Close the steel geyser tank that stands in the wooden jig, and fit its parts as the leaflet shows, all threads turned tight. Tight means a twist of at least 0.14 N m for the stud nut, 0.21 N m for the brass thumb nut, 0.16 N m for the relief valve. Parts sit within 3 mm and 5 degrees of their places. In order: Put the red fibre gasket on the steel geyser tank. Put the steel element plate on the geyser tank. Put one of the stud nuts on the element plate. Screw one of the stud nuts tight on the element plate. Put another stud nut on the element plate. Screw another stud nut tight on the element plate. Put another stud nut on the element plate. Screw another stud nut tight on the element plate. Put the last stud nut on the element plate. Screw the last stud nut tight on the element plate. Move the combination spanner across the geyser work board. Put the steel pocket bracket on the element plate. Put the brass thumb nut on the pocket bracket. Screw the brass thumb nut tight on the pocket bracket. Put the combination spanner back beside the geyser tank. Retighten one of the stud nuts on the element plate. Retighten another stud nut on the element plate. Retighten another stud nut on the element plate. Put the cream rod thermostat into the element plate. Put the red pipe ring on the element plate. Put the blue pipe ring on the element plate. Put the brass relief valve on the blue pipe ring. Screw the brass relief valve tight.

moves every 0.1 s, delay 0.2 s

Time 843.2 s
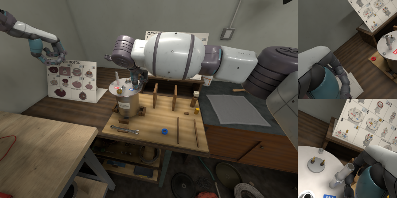C540 R490588379500600500550500587001t522541634i529568636m509556579e585534316 L397551371500600500463500407000t524451633i528435635m509446585e332534256 E511540

R500502499500504499500
hold
hold
R500502500500506500500e494490501
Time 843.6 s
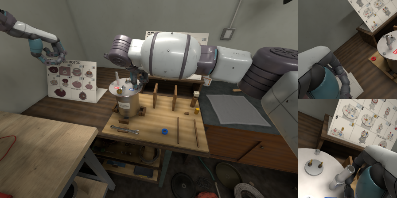C540 R490588379500600500557500582001t522541634i529568636m509556579e582535317 L398551371500600500463500407000t524451633i528435635m509446585e332534256 E511540

R500502500500511500500e491482501
R500502500500509500500t508517491i502485491
hold
R501502499
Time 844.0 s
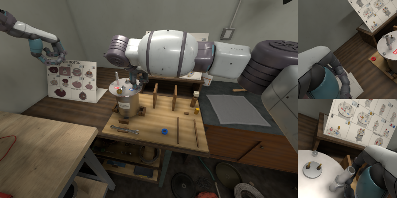C540 R490588379500600500565500576001t521540634i528568636m509556579e579530317 L398551371500600500463500407000t524451633i528435635m509446585e332534256 E511540

hold
R500502499499502500500e498496500
R499502501499506500500e492490501
R499501501500510500500e488483501
